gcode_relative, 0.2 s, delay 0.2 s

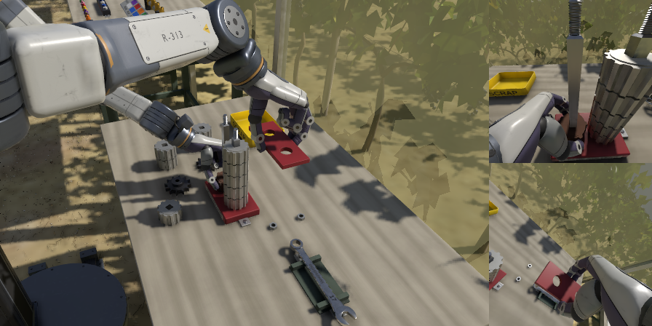R 552 -392 302, 0 -14 -99, 100 0 0, 45, tips 15 16 124, 23 76 126, 6 76 125, -10 43 56, -22 41 51. L 541 -164 44, 15 -56 -82, -97 -26 0, 50, tips 15 -13 124, 24 -77 125, 6 -79 125, -10 -40 62, -21 -40 56. Base. Camera 274 -877 677, 32 73 -61, 92 -40 1

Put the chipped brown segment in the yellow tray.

T1 G91 G1 X0.0 Y0.0 Z0.0 A0.0 B0.0 C0.0 S29.7
T2 G91 G1 X0.0 Y-0.2 Z7.9 A0.0 B0.0 C0.0 S35.1
T2 M100 (ring) 0.1 -0.9 -1.3
T2 M100 (little) -0.3 -0.8 -1.0
